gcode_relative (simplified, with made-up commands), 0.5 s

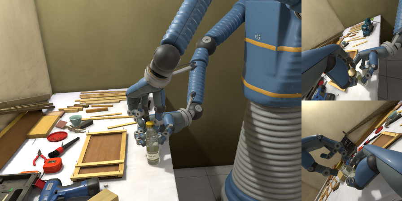R 762 410 104, 34 93 -12, 94 -34 0, 43, tips 25 39 197, 41 108 199, 10 109 199, -19 69 90. L 766 418 180, 0 -2 -100, -55 84 -1, 48, tips 27 -38 198, 42 -112 200, 11 -112 200, -18 -64 106. Camera 847 1406 632, -9 -94 -34, -99 11 -7

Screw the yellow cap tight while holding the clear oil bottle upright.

T1 G91 G1 X-0.2 Y-0.2 Z0.3 A0.0 B0.0 C0.0 S28.9
T2 G91 G1 X0.0 Y-0.5 Z1.0 A0.0 B-0.1 C53.9 S47.8
